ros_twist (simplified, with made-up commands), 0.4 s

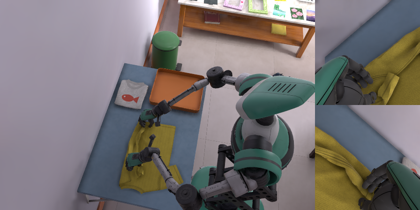R 570 -161 25, -5 1 -100, 100 1 -5, 19, tips 15 30 124, 21 63 125, 4 63 125, -13 64 122, -27 65 109. L 567 105 46, -9 0 -100, -100 -2 9, 16, tips 15 -32 124, 21 -63 125, 4 -62 125, -13 -63 122, -28 -65 109. Base. Camera 347 862 1705, 9 -57 -81, -98 -21 4

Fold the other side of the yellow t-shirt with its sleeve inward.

right_twist: {linear: {x: -0.021, y: -0.001, z: 0.001}, angular: {x: 0.00, y: 0.00, z: 0.00}}
right_gripper: {position: 0.029}
right_thumb: {thumb_x: 0.000, thumb_y: -0.011, thumb_z: -0.001}
right_index: {index_x: 0.000, index_y: 0.014, index_z: 0.000}
right_middle: {middle_x: 0.000, middle_y: 0.012, middle_z: 0.000}
right_ring: {ring_x: 0.000, ring_y: 0.015, ring_z: 0.000}
right_little: {little_x: 0.000, little_y: 0.015, little_z: 0.000}
left_twist: {linear: {x: -0.029, y: 0.000, z: 0.024}, angular: {x: 0.01, y: -0.06, z: 0.00}}
left_gripper: {position: 0.030}
left_thumb: {thumb_x: 0.000, thumb_y: 0.018, thumb_z: 0.000}
left_index: {index_x: 0.000, index_y: -0.018, index_z: 0.002}
left_middle: {middle_x: 0.000, middle_y: -0.016, middle_z: 0.000}
left_ring: {ring_x: 0.000, ring_y: -0.017, ring_z: 0.000}
left_little: {little_x: 0.000, little_y: -0.016, little_z: 0.000}
cmd_vel: {linear: {x: 0.000, y: 0.000}, angular: {z: 0.000}}
